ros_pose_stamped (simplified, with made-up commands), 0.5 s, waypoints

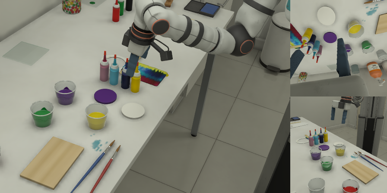R 436 -229 182, 13 -11 -99, 65 76 0, 96. Camera 786 664 839, -32 -72 -61, -93 34 9
pose: {position: {x: 0.4358, y: -0.2287, z: 0.1817}, orientation: {x: 0.342, y: 0.936, z: -0.030, w: 0.080}}
gripper: {position: 0.0960}

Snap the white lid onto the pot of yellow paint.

pose: {position: {x: 0.4350, y: -0.2281, z: 0.0607}, orientation: {x: 0.342, y: 0.936, z: -0.030, w: 0.080}}
